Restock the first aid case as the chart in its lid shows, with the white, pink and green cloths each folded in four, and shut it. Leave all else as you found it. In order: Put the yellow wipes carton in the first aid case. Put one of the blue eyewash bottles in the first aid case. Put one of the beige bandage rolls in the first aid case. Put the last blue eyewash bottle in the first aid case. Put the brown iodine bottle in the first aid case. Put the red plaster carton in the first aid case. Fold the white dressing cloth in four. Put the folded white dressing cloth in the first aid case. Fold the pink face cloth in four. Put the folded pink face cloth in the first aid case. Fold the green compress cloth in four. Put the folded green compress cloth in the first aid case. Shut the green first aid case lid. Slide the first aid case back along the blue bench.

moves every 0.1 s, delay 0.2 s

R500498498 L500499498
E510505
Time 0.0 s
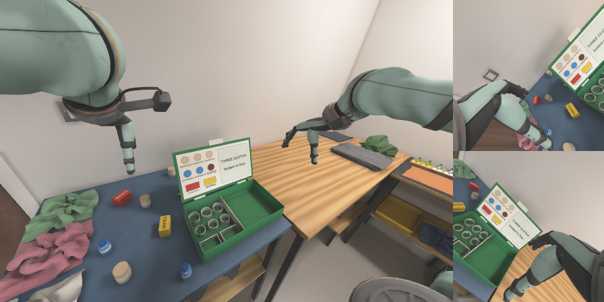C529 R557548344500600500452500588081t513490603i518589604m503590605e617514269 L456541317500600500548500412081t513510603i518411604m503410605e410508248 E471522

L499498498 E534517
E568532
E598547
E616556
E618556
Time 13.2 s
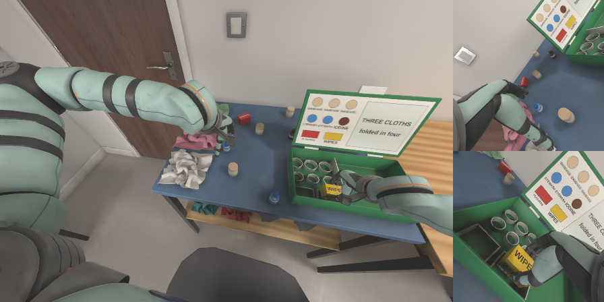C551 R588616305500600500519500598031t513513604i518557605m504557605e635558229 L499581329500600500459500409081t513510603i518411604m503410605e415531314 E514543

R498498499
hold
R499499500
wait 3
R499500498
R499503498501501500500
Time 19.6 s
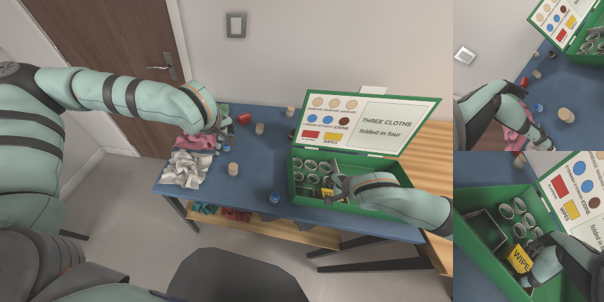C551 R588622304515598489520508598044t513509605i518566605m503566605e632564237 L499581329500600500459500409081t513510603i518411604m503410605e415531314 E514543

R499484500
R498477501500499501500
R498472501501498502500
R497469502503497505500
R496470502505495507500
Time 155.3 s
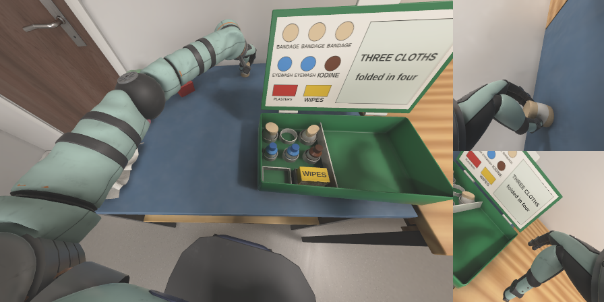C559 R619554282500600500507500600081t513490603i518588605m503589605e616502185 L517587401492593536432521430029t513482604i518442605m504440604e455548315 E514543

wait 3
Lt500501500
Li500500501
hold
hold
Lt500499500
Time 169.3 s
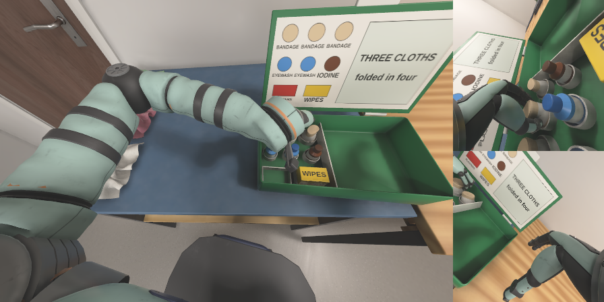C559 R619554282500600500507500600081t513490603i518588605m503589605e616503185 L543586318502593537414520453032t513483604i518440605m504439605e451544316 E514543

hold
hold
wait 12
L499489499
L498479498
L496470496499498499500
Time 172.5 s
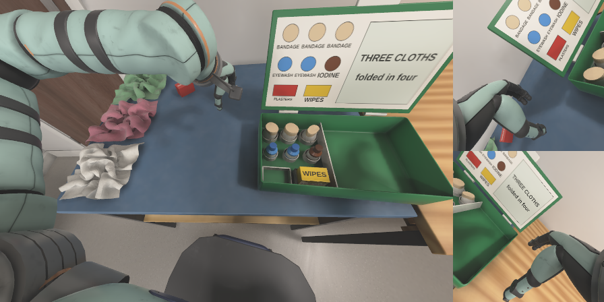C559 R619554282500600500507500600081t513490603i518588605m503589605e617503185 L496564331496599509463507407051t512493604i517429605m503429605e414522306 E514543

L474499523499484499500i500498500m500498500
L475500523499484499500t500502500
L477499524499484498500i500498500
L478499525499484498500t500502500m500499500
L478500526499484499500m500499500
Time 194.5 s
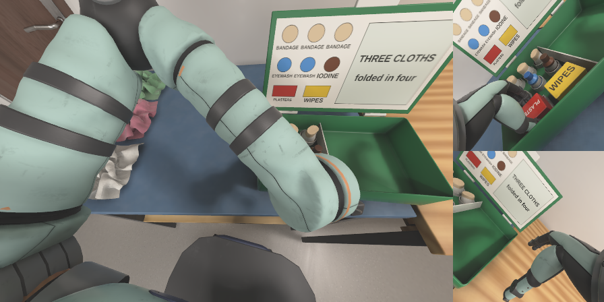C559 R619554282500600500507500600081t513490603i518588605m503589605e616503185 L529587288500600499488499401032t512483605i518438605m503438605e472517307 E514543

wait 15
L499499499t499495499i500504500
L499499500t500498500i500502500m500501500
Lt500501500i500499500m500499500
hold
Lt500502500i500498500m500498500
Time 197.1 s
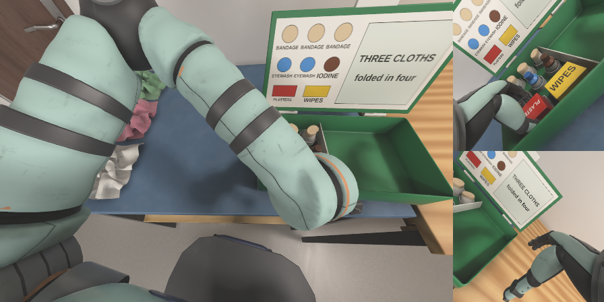C559 R619554282500600500507500600081t513490603i518588605m503589605e616503185 L529587288500600500488500401038t513486605i518435605m503435605e471517307 E514543

Lt500504499
hold
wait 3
Lt501505500
hold
hold
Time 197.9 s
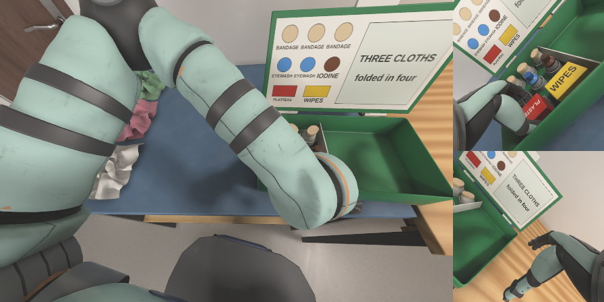C559 R619554282500600500507500600081t513490603i518588605m503589605e616503185 L529587288500600500488500401038t513486604i518436605m503435605e471517307 E514543

hold
L499498499
Lt499503501
hold
hold
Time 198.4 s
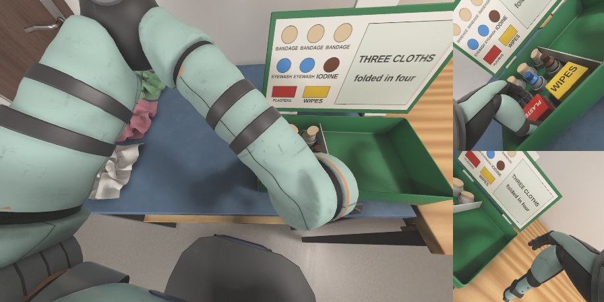C559 R619554282500600500507500600081t513490603i518588605m503589605e616503185 L529587288500600500488500401041t514489605i518436605m503435605e471517307 E514543

Lt499499500
Lt500497499
Lt500496499
Li500499500
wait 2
Lt500498500
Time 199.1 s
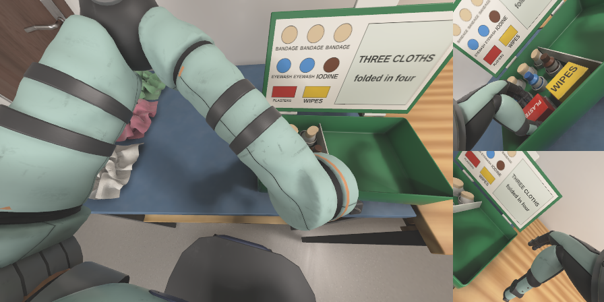C559 R619554282500600500507500600081t513490603i518588605m503589605e616503186 L529587288500600500488500401040t513488605i518435605m503435605e471517307 E514543

hold
hold
Lt499498500
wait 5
Lt500498500
hold
hold
L499491500t500500499i500498500m500498500
L499482501
L499473501t500501500
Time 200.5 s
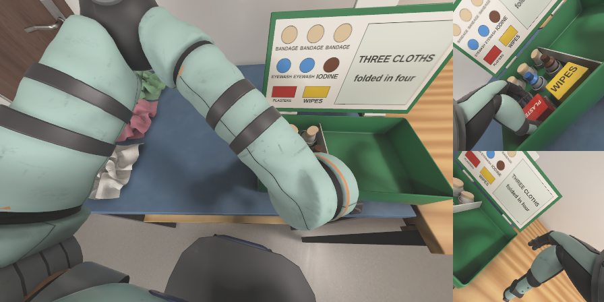C559 R619554282500600500507500600081t513490603i518588605m503589605e616503186 L529587288500600500488500401040t513487605i518435605m503435605e471517307 E514543

L497467501500501500500t500502500e488485499
L491464504500505500500
L483465509500509501500
L476470515500511501500
L472476518500511500500t500499500
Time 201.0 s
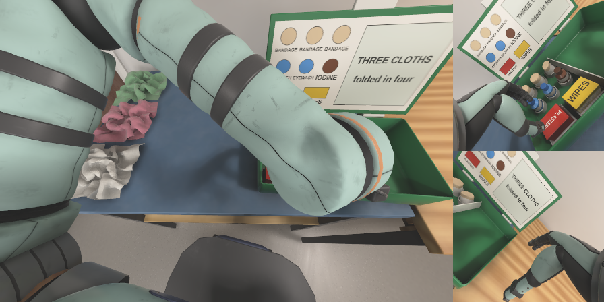C559 R619555282500600500507500600081t513490603i518588605m503589605e616503186 L527571291500600500482500402043t512488604i518433605m503433605e464509307 E514543

L471482519501510500500i500501500m500501500e451517510
L471486518501510500500t500498500i500502500m500502500e453520506
L471488518500510500500t500496500i500503500e453521502
L470488519500510501500t500498500i500502500m500502500
L469489520500510501500t500496500i500502500
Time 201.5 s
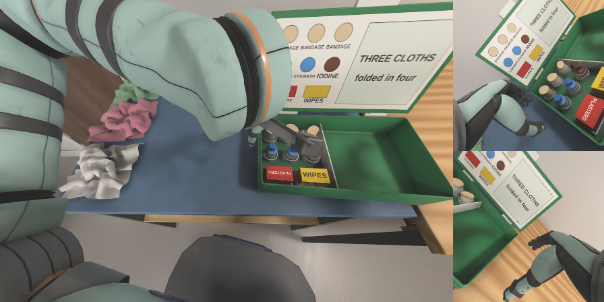C559 R619554282500600500507500600081t513490603i518588605m503589605e617502185 L512560300500600500462500407041t513487604i518434605m503434605e438513310 E514543

L468491521500511500500t500499500m500502500
L466492522500511500500t500497500i500502500
L465493523500510500500t500499500m500502500
L464494523501510500500t500497500i500502500
L464495523501510501500t500500501
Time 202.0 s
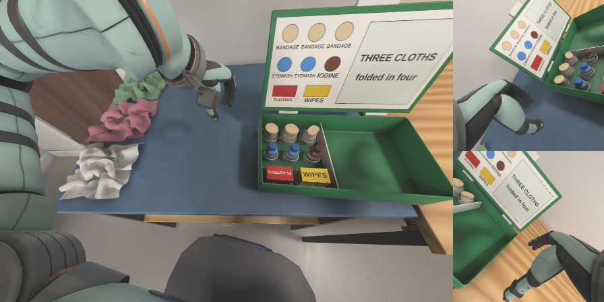C559 R619554282500600500507500600081t513490603i518588605m503589605e617503185 L495555312500600500445500417035t513484604i518437605m503436605e411523305 E514543

L468496521500509501500t500497500i500503500m500501500
L473497518500507500500t500501500i500501500
L480498513500505500500
L486499508500504501500t500501500i500499500
L493499504
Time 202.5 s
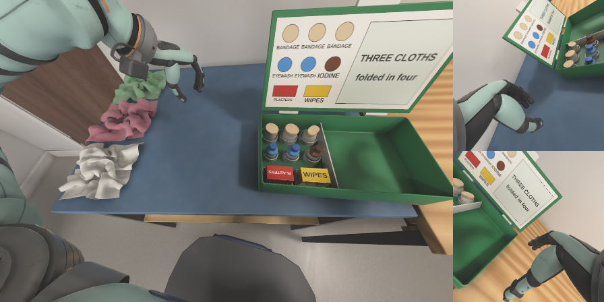C559 R619554282500600500507500600081t513490603i518588605m503589605e617503185 L478553324501600500432500427031t513482604i518439605m503438605e393529293 E514543

hold
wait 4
L500499499
hold
hold
hold
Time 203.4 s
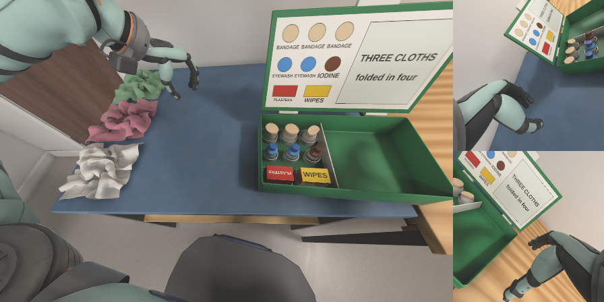C559 R619554282500600500507500600081t513490603i518588605m503589605e617503185 L476554326500600500430500428032t513483604i518439605m503438605e390529291 E514543

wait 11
R499497498 L500497498
R499491498e501494501 L499491497501500499500e500496499
R499483497501500500500e503486500 L499483497e500486496
R499476497e505480499 L499476497e501477495
R499473496e506479501 L499473497501500500500e502475495
R500473498e507482502 L499474498e503476496
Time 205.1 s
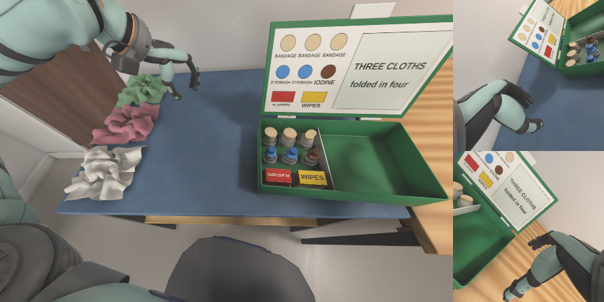C558 R619553284500600501507499600081t513490603i518588605m503589605e617505186 L477553328500600501430501428032t513483604i518439605m503438605e391531292 E514543

R500476500e507484502 L500476500e503478497
R500480501e507486502 L500480501e503479497
R500482500e507488502 L500482500e502481497
R499482499e507489501 L499482499500500500500e502482497
R499481499e508490502 L499481499e502481497
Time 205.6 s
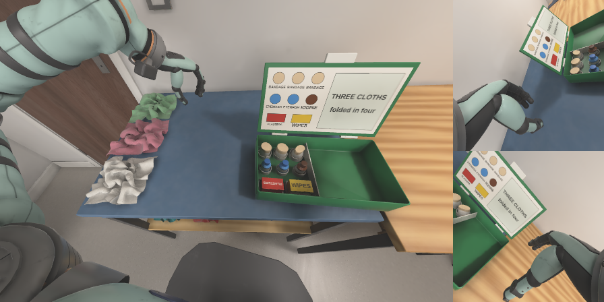C554 R622556292500600500507500600081t513490603i518588605m503589605e621509194 L479556336500600501430501429032t513483604i518439605m503438605e394532298 E514543

R500481499e509491503 L500482500e503480497
R500483500e509493503 L500484501e502480497
R500489500e509496504 L500488501499500500500e502484498
R500496500e506500504 Le502493500
Re503502504 L499499500
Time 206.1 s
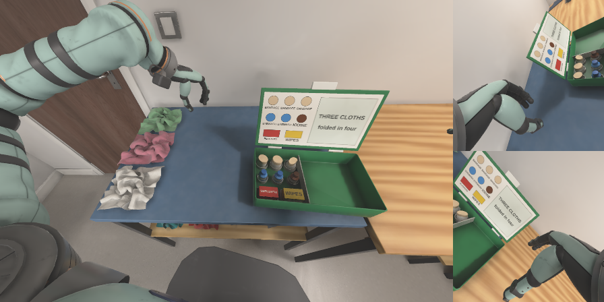C551 R624560299500600500507500600081t513490603i518588605m503589605e627516202 L481560344500600501430501429032t513483604i518439605m503438605e396535303 E514543

R499499500499500500500 L499500500
hold
hold
hold
hold
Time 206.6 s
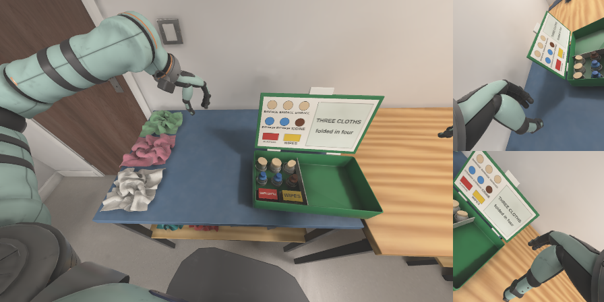C551 R624562300500600499507501600081t513490603i518588605m503589605e629519203 L481562345500600500430500429032t513483604i518439605m503438605e397535303 E514543

hold
hold
B499502501
B497510505
B492522511
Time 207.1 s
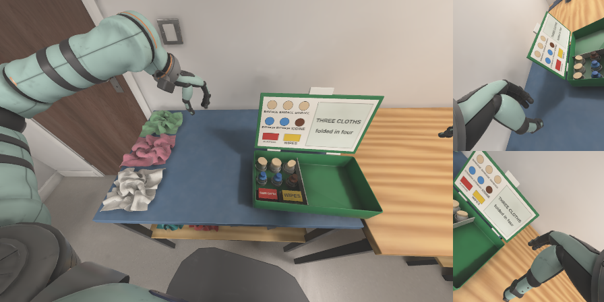C551 R624562300500600499507501600081t513490603i518588605m503589605e629518203 L481562345500600500430500429032t513483604i518439605m503438605e397535303 E514543

B487534518
B483544523
B481551527
B479556529
B478557530
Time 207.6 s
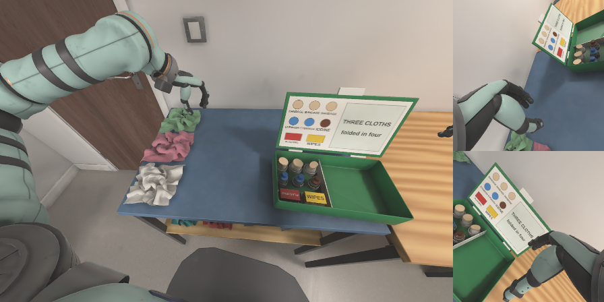C551 R623562300500600499507501600081t513490603i518588605m503589605e630518202 L480562344500600500430500429032t513483604i518439605m503438605e399535303 E514543

B479554529
B481548526
B485540521
B489529515
B494517509
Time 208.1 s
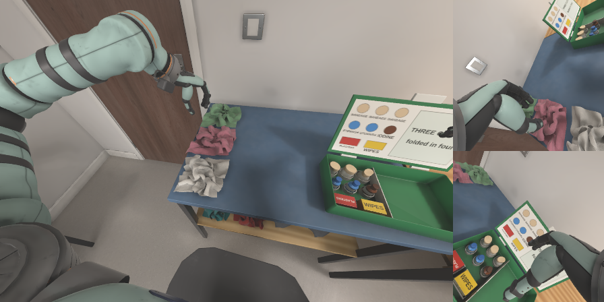C551 R624561300500600499507501600081t513490603i518588605m503589605e632518202 L481562345501600500430500429032t513483604i518439605m503438605e401535304 E514543

hold
hold
hold
hold
hold
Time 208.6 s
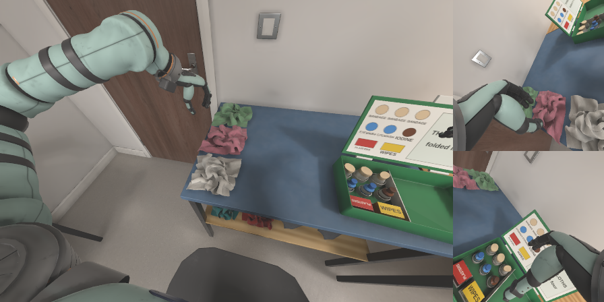C551 R624562300500600499507501600081t513490603i518588605m503589605e629519203 L482562345500600500430500429032t513483604i518439605m503438605e397535304 E514543

hold
hold
hold
hold
hold
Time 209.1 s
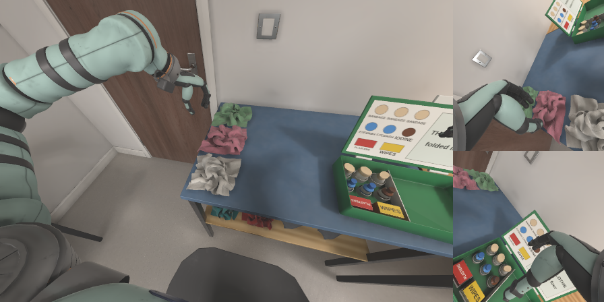C551 R624561300500600499507501600081t513490603i518588605m503589605e629518203 L481562345500600500430500429032t513483604i518439605m503438605e397535303 E514543

hold
hold
hold
E498503
E487518
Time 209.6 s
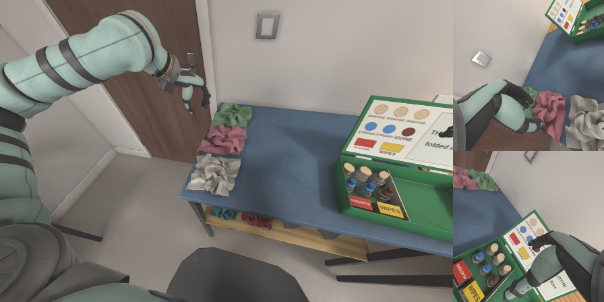C551 R624562300500600499507501600081t513490603i518588605m503589605e629518203 L481562345500600500430500429032t513483604i518439605m503438605e397535303 E514543

E472537
E464548
E471539
hold
hold
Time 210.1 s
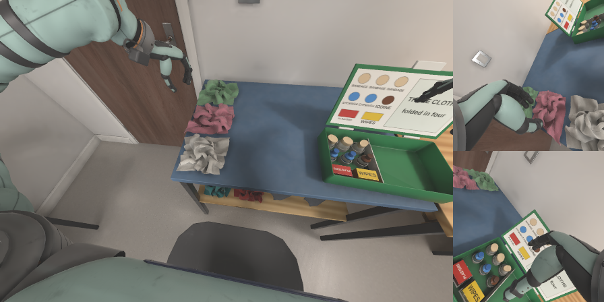C559 R616559315500600499497501600081t513490603i518588605m503589605e631516219 L469559344500600500438500422032t513483604i518439605m503438605e390532294 E508551

hold
hold
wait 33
R490501498500499500500t500501500i500499500m500499500 L497502496500501500500
R479504497500497500500t500504501i500497501m500497500 L495506493500502500500
R469507496500496500500t500506502i500499501m500499500 L493509490500503500500
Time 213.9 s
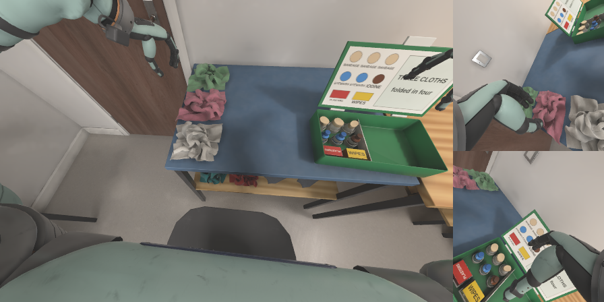C562 R613558320500600499493501600081t513490603i518588605m503589605e631515225 L465558344500600500441500419032t513483604i518439605m503438605e387531290 E506554

R461510496500495500500t500508502i500499500m500499500 L492512487500504500500
R455512496501495500500t499505501i500498500m500496500 L491515486500504500500
R452513496501494500500t499504500i500496500m500493500 L491516486500504500500
R451513496500494500500i500496500m500490500 L491516486500504500500
R451514496500494501500t500504499i500494500m500494500 L492516486500505500500t500501500i500499500
